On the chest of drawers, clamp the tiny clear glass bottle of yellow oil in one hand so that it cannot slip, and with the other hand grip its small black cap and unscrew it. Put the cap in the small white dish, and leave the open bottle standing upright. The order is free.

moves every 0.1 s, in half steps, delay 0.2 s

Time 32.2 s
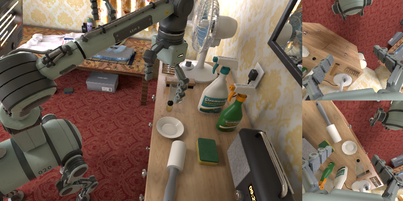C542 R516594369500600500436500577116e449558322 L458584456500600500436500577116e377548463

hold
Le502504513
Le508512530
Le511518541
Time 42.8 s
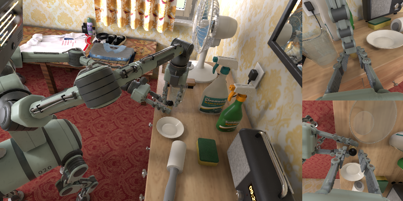C542 R533638407500600501596500473035e476574342 L531648407590529467465500406027e414642485

hold
hold
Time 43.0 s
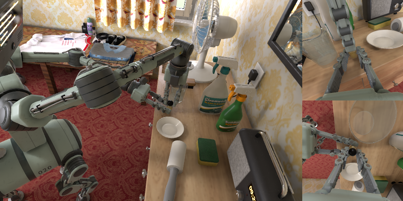C542 R533638407500600501596500473024e476574342 L531648407590529467465500406027e414642485

hold
R500500500500474500500
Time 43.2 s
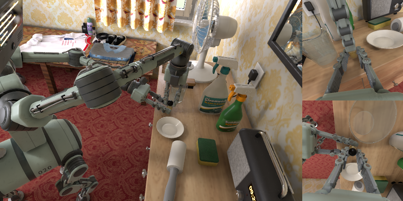C542 R533638407500600501596500473023e476574342 L531648407590529467465500406027e414642485

R500500500500430500500
R501500498498400499500 L500500500
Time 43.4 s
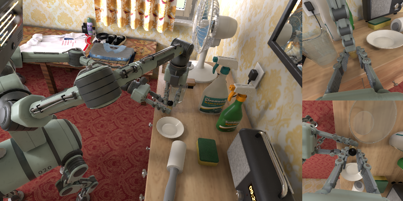C542 R533638407500600501597500476023e476574342 L531648407590529467465500406027e414642485

R500500500500392500500
R500500500500392500500
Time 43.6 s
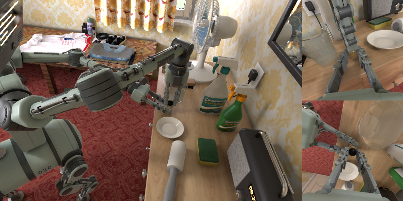C542 R533638407500600500600500508023e477575342 L531648407590529468466500406027e414643484

R500500500501392498500
R500500500501392498500
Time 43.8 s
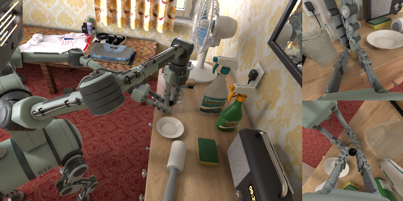C542 R533638407500600500588500548023e478577341 L531648407590529467465500406027e414643484

R501500498500392500500
R502500501500392500500
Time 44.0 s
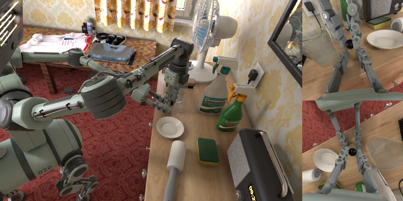C542 R532638407500600501569500573023e479579340 L531648407590529467465500406027e414642485

R502500501501394498500
R500500500501392498500
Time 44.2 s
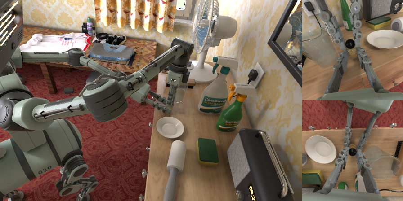C542 R532638407499600500523500597023e480581339 L531648407590530467465500406027e414642485

R500500500501392498500
R500500500500392500500e508520493
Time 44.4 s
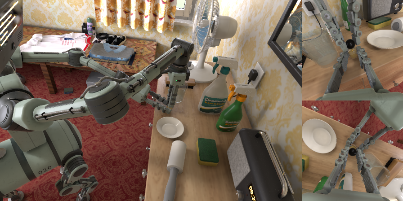C542 R533638407500600500482500598023e481582339 L531648407590530467465500406027e414642485

R500500500500392500500
R502500501502392501500
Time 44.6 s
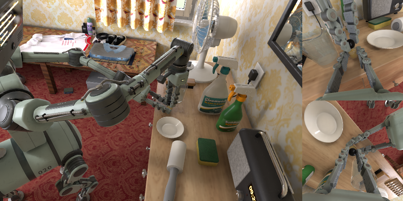C542 R532638407500600500444500583023e482583339 L531648407590530467465500406027e414642485

R500500500501394498500
R500500500501392498500
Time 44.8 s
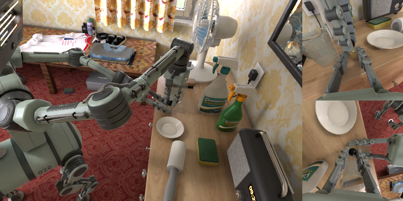C542 R533638406500600500415500553023e483586338 L531648407590530467465500406027e414642485

R500500500500392500500
R502500501500392500500
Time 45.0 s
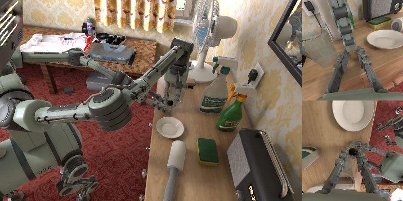C542 R533638406500600500401500514023e483587338 L531648407590529467465500406027e414642485

R500500500502392501500e498500499
R500500500502394501500
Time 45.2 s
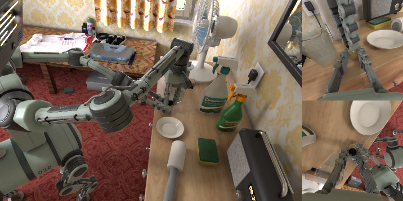C542 R533638406500600500404500473023e484588338 L531648407590529467465500406027e414642485

R499500502501394498500
R499500502501392498500e499496497
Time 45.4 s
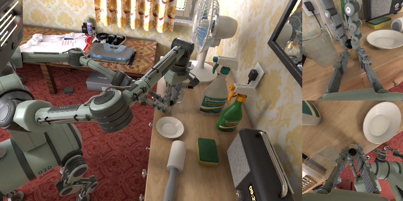C542 R533638406500600500423500436023e484588338 L531648407590530467465500406027e414642485

R500500500500392500500
R500500500500392500500
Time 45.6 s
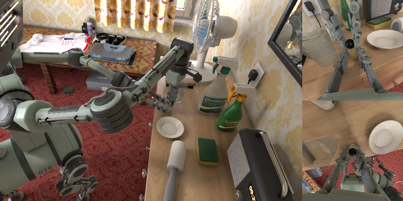C542 R533638407500600500455500411023e484588338 L531648407590529467465500406027e414642485

R500502500502392501500
R500500500502416501510
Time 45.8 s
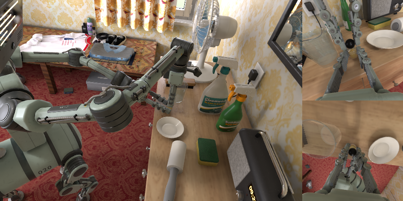C542 R533638407500600500495500400023e484588338 L531648407590529467465500406027e414642485

R500500500500462500500
hold
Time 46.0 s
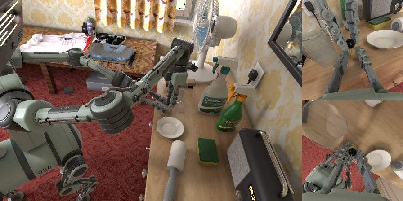C542 R533638407500600500534500406023e484589338 L531648407590530467465500406027e414642485

hold
hold
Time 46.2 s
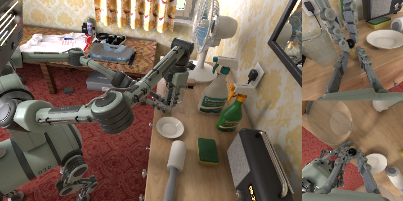C542 R533638407500600500543500410023e484589338 L531648407590530467465500406027e414642485

hold
R500500500500524500500
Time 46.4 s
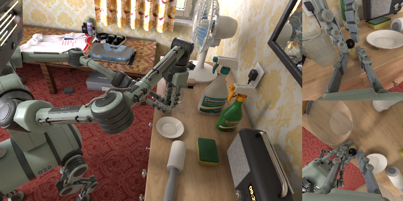C542 R533638407500600500543500410034e484589338 L531648407590529467465500406027e414642485

R500500500500568500500
R500500500500598500500
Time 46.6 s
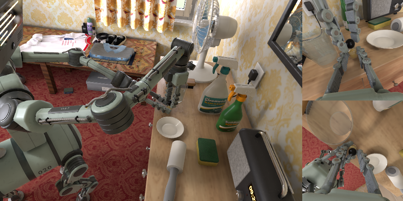C542 R533638407500600500540500408033e484589338 L531648407590529467465500406027e414642485

R500500500500606500500
R500500500500608500500
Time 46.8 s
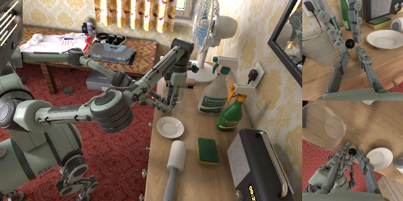C542 R533638407500600500509500400033e484588338 L531648407590529467465500406027e414642485

R500500500500608500500
R498500499500582500500e497496501
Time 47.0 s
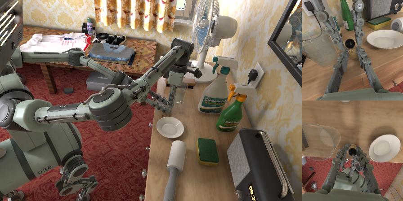C542 R533638407500600500468500405033e483587338 L531648407590529467465500406027e414642485

R500500500500538500500
hold
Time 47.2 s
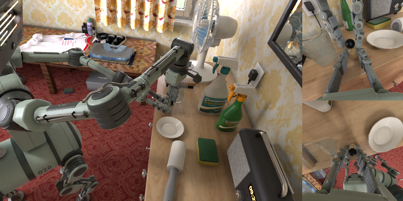C542 R533638407500600500434500425033e482585338 L531648407590529467465500406027e414642485

hold
R500500500500500500466
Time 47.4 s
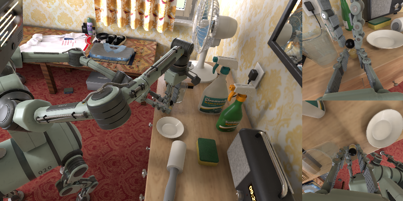C542 R533638406500600500427500431033e482585338 L531648407590530467465500406027e414642485

hold
hold
hold
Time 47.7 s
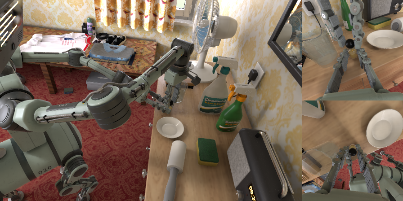C542 R533638406500600500427500431033e482585338 L531648407590530467465500406027e414642485

hold
hold
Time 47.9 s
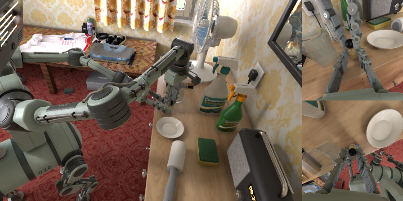C542 R533638406500600500427500431024e482585338 L531648407590530467465500406027e414642485

R499500502500474500500
R499500502500430500500
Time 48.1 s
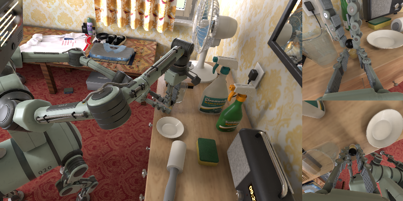C542 R533638406500600500427500431023e482585338 L531648407590530467465500406027e414642485

R500500500500402500500
R500500500500394500500
